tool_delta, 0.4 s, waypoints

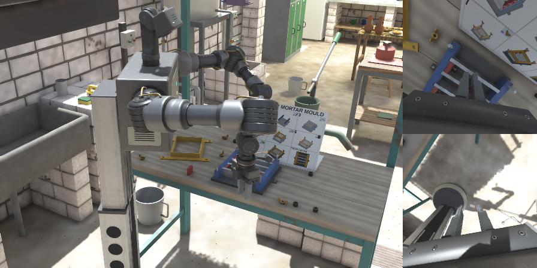R 163 861 1298, 0 100 0, 50 0 -87, 32. L 251 949 1866, -4 99 15, 99 6 -11, 7. Base. Camera 1933, 0 43 90, 100 -1 0

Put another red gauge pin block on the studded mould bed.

R500500500500500500500 L447526502509496437493 B500500500
